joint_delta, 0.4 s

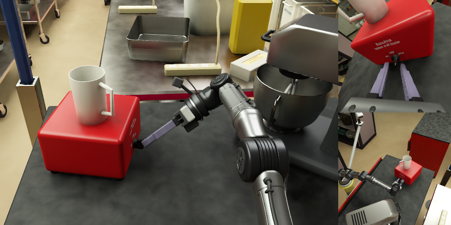R joints 7 61 -5 44 54 94 113, 601 123 58, -6 83 -56, 82 -28 -50, 30. Camera -65 215 604, 81 -18 -56, -20 -98 2

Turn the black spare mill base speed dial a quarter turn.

R550429512572487532460500
